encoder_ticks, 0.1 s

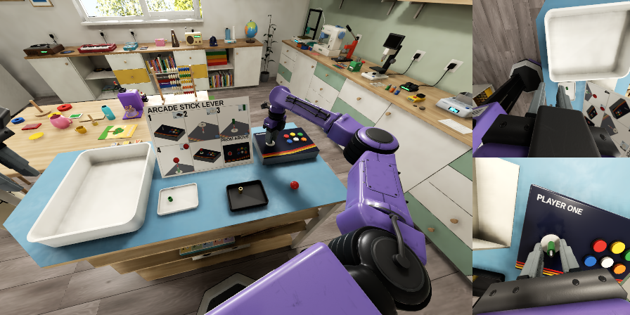R joints 95 60 85 72 -52 -110 -146, 574 -443 79, 0 0 -100, 23 -97 0, 33. L joints 152 46 50 92 87 123 -127, 470 268 322, 0 0 -100, 88 -48 0, 25. Torso joints 658. Head -26 47. Camera 122 -35 574, 61 -30 -73, -44 -90 0
3130,2729,3012,2865,1456,802,384,33,3782,2566,2615,3100,3036,3448,608,25,658,1753,2582

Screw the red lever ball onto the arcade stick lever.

3191,2753,3006,2904,1508,727,442,34,3783,2567,2615,3101,3036,3448,608,25,658,1754,2582
